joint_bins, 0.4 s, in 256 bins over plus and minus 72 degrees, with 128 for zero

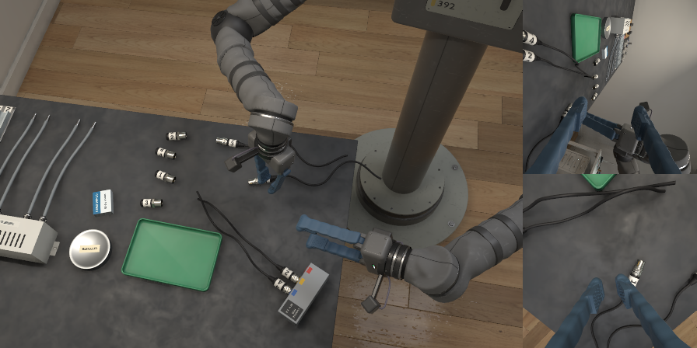R joints 41 46 -38 111 109 -138 121, 505 -303 85, 10 -5 -99, -45 -89 0, 18. L joints 59 8 -56 57 -81 68 -3, 624 -163 188, -6 -96 -26, -2 -26 97, 65. Camera 956 -63 1167, -38 -22 -90, -37 93 -7

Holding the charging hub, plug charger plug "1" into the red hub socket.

124 137 125 130 132 139 165 37 128 128 128 128 128 128 128 135
